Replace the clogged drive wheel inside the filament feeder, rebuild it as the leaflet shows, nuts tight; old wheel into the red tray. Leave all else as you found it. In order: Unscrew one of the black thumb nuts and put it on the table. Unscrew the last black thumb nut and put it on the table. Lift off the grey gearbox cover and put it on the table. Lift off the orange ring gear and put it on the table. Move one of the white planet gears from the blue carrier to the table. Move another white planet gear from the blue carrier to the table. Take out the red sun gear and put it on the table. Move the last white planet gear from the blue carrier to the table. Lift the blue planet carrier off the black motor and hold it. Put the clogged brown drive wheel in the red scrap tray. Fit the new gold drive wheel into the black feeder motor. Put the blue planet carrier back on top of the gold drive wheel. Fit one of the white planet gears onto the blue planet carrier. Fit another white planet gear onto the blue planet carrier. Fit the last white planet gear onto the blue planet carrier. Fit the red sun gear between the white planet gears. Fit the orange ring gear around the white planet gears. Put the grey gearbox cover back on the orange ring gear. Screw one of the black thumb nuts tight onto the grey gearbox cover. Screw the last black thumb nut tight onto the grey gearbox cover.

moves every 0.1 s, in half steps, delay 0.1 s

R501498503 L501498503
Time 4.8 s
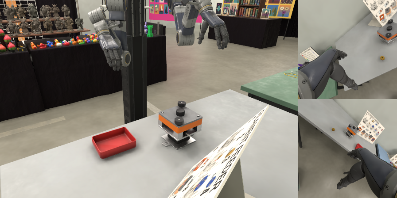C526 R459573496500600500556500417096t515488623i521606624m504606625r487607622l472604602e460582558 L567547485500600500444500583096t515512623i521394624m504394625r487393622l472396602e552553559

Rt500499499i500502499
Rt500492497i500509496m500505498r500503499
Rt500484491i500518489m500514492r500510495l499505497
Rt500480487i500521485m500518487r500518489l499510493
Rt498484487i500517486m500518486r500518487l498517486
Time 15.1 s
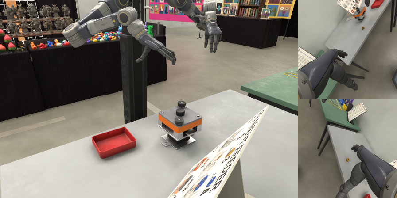C526 R507571484502600498598498479096t515464606i521630607m504631608r487631605l470624585e411541515 L586566553500600500490500599096t515512623i523394624m506394625r490460566l479461560e599543650

R491514504e494492499
R496504502502502501500
hold
R499498502
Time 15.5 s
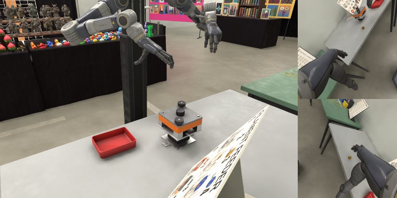C526 R506573484500600500598500478096t515464606i521630607m504631608r487631605l470624585e410540514 L586566553500600500490500599096t515512623i523394624m506394625r490460566l479461560e600543650

hold
hold
hold
R498498503
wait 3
R499498502 B502498500
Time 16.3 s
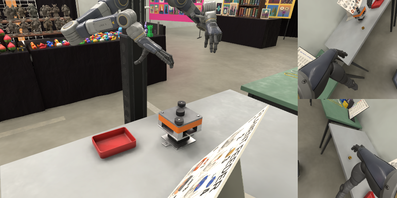C526 R506573484500600500598500478096t515464606i521630607m504631608r487631605l470624585e410540515 L586566553500600500490500599096t515512623i523394624m506394625r490460566l479461560e600543650

B505492500
L498500499 B510484500
L496500495500500500500 B515477499
B519470499
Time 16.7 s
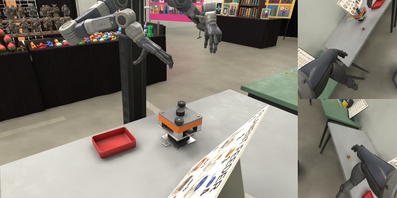C526 R503572478500600500598500478096t515464606i521630607m504631608r487631605l470624585e407540508 L584566547500600500490500599096t515512623i523394624m506394625r490460566l479461560e597544643

B522464499
B526459499
B530454498
B532450498
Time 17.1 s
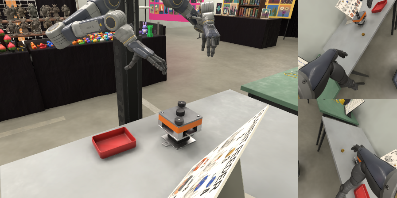C526 R494572458500600500597500478096t515464606i521630607m504631608r487631605l470624585e398540489 L575566526500600500490500600096t515512623i523394624m506394625r490460566l479461560e588544623

B534447498
B536444499
B537442499
B537442498
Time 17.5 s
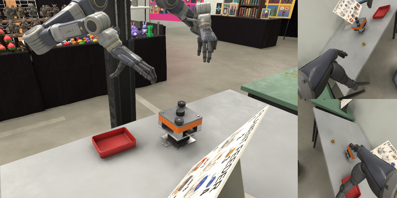C526 R482573431500600500597500477096t515464606i521630607m504631608r487631605l470624585e386540462 L563567499500600500491500600096t515512623i523394624m506394625r490460566l479461560e577544596

B536443498
B535444498
B534447498
B533450499
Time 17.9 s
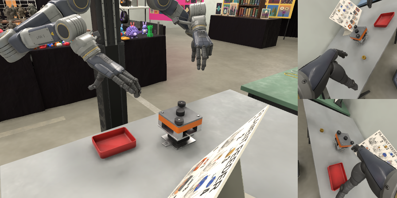C526 R469573404500600500597500477096t515464606i521630607m504631608r487631605l470624585e374540436 L550566471500600500491500600096t515512623i523394624m506394625r490460566l479461560e565544568

B530454499
B526458499
B523464499
B519470499
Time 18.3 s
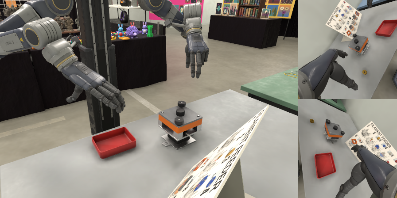C526 R460573383500600501597500476096t515464606i521630607m504631608r487631605l470624585e364540416 L541566450500600500492500600096t515512623i523394624m506394625r490460566l479461560e556544548

B515477499
B510484499
B505492500
hold
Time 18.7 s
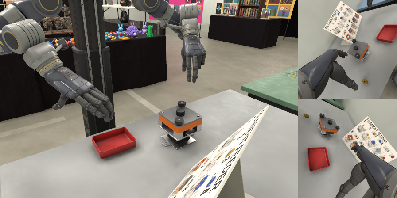C526 R456573375500600501597500476096t515464606i521630607m504631608r487631605l470624585e360540408 L537566442500600500492500600096t515512623i523394624m506394625r490460566l479461560e553544539

hold
hold
hold
hold
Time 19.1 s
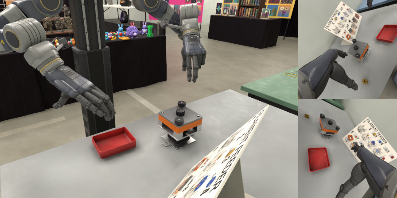C526 R456572376500600500597500476096t515464606i521630607m504631608r487631605l470624585e361540408 L538566443500600500492500600096t515512623i523394624m506394625r490460566l479461560e553544539

hold
hold
hold
R501506503 L495500493500510500500t500497501i500506501m500503500
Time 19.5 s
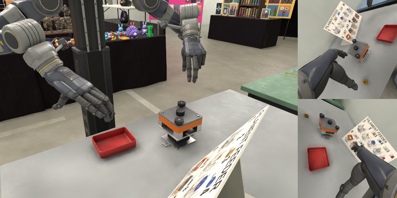C526 R456573375500600500597500476096t515464606i521630607m504631608r487631605l470624585e361540408 L538566442500600500492500600096t515512623i523394624m506394625r490460566l479461560e553544539

R502514501 L492500482500522500500t500489501i500515501m500512500
R503516499 L491500476500526500500t500488501i501514501m500512500
R500514500 L489500475500526500500t500488500i501511500m500512500
R499508502 L491502476498526499500t500489500i500511500m500512500
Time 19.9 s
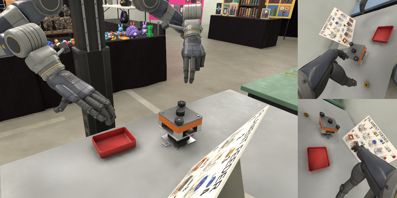C526 R457576375500600500597500476096t515464606i521630607m504631608r487631605l470624585e361542409 L536567437500600501510499599076t515500624i524410626m506406625r490460566l479461560e557542534

L490504478497526501500t500487500i500511500m500512500
L490506478499526502500t500486500i500511500m500512500
L490508478500526500500t500488500i500510500m500512500
L490510478500526500500t500491500i500505500m500505500
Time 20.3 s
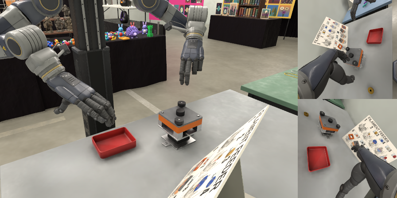C526 R457576375500600500597500476096t515464606i521630607m504631608r487631605l470624585e361542409 L534568432500600500530500595046t515484624i524424626m506422625r490460566l479461560e559541528

L491510479500526500500t500498500i500504500m500505500
L492512482500526500500t500498500m500503500
L491516483498526499500t500494499i499505499m500505499r500500499l500500499e509494475
L493518484498526499500t500498500i500500499m500501500r500500499
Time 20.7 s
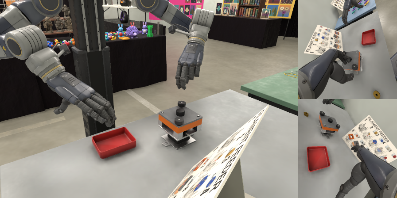C526 R457576375500600500597500476096t515464606i521630607m504631608r487631605l470624585e361542409 L532571427500600500549500587036t515479624i524428625m506427625r490460566l479461560e561540522

L495520485500526500500i500499500r499500500
L494522490500526500500r500500501
L495524493500524500500l500500501
L496524495500524500500
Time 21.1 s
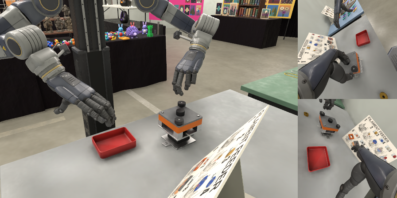C526 R457576375500600500597500476096t515464606i521630607m504631608r487631605l470624585e361542409 L531576424500600500565499576036t515479624i524427625m506427625r490460566l479461559e562540516

L498524496499526502500
L498524499500524500500
L500522500500522500500r500500499
L499512502500514500500
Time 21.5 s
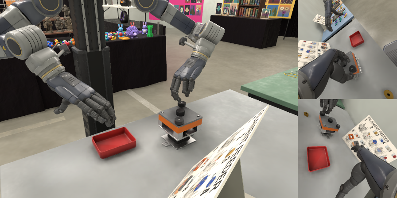C526 R457576375500600500597500476096t515464606i521630607m504631608r487631605l470624585e361542409 L531582423500600500578500563036t515479624i524427625m506427625r490460567l479461560e562542513

L499504502
hold
hold
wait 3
L500510504500502500500
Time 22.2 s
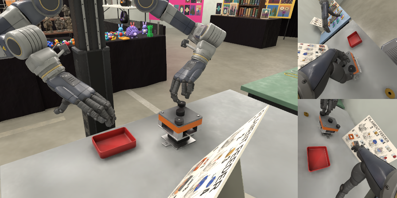C526 R457576375500600500597500476096t515464606i521630607m504631608r487631605l470624585e361542409 L531583423500600500579500561036t515479624i524427625m506427625r490460566l479461560e562542512

L500520504
L501520503498500499500
L501518503t500496500i500504500m500504500e498502503
L499512502t500495500i500505500m500505500
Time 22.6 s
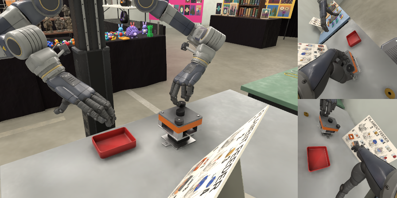C526 R457576375500600500597500476096t515464606i521630607m504631608r487631605l470624585e361542409 L531586424500600500579500561036t515479624i524427625m506427625r490460566l479461560e561543513

L499506502t500495500i500505500m500505500
Lt500495500i500505500m500505500
Lt500496500i500505500m500505500
Lt500501500i500505500m500505500
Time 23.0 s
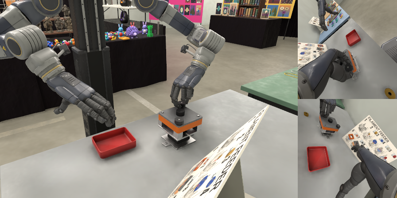C526 R457576375500600500597500476096t515464606i521630607m504631608r487631605l470624585e361542409 L531588424500600500579500561025t515473625i524434626m506433626r490460566l479461560e560543513

Lt500495499i500503499m500502499l500500499
Lt501484496i499506498m500506497r500500498l500500498
L501500503500494500500t502474491i498510496m500510495r500500497l501500497
L501500503500456500500t502474491i498511496m500511495r500500497
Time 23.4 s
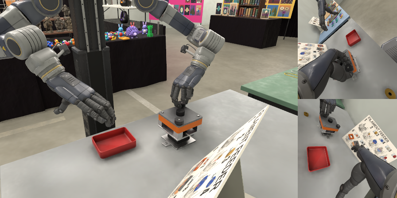C526 R457576375500600500597500476096t515464606i521630607m504631608r487631605l470624585e361542409 L531588424501600500579500561022t515472624i524435625m506435625r490460565l478461559e560544514

L499500502500416500500t502475491i498513496m500513495r500500497l501499497
L499500502500402500500r500500497
L499500502500400500500r500500497l501500498
L499500502500398500500r500500497l500500498
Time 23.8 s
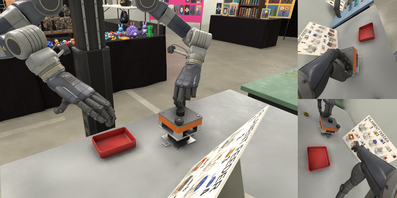C526 R456576375500600500597500476096t515464606i521630607m504631608r487631605l470624585e361542409 L530588424500600500530499595020t515471624i524436625m507434625r490460561l479460555e553552523

L502500501500394500500
L502498501498390499500t504475491r500499497l500500498
L502498501498390499500
L502500501500422500500l500499498
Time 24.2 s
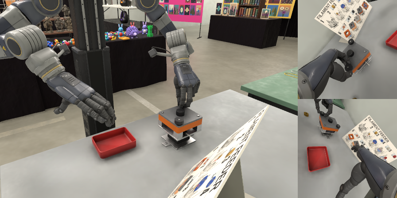C526 R456576375500600500597500476096t515464606i521630607m504631608r487631605l470624585e361542409 L530588424500600499452501588020t515471624i524436625m507435625r491459558l479460553e537567516

L501500503501466498500
Lr499499499
hold
Lt504477492i498510497m499512495l500499500
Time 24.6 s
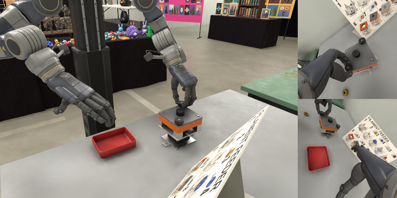C526 R456576375500600500597500476096t515464606i521630607m504631608r487631605l470624585e361542409 L530588423500600499432501573020t515471624i524436625m507435625r490459557l479459551e534568513

L502500504502502501500t501489497i499505499m499505498
L503500502502504501500t499500500i500499500m500499500r501501500l500501500
L505498499500504500500t499502500i500499500m500498500l500501500
L507496495t500502500i500497500m501497500
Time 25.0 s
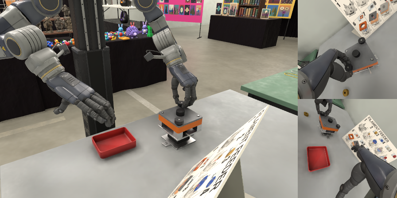C526 R456576375500600500597500476096t515464606i521630607m504631608r487631605l470624585e361542409 L531588423500600500433500574024t515473625i524435625m506434625r490459556l478459551e535568512

L505496482t500502499i500496500m500496500
L500498468t500503499i500493500m500494500r500501502l501500502
L506498462r499499505l501501505
L518498464r499500505
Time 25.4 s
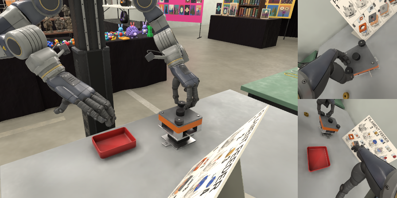C526 R457576375500600500597500476096t515464606i521630607m504631608r487631605l470624585e361542409 L531587418500600500433500575041t514485625i524430625m507429625r491460558l478460552e537567506

L532498479t500491499
L542498499t498489499r500500502l500500502e517488507
L537498519t494490499r500500502l500500502
L527502538t491495499r500500502
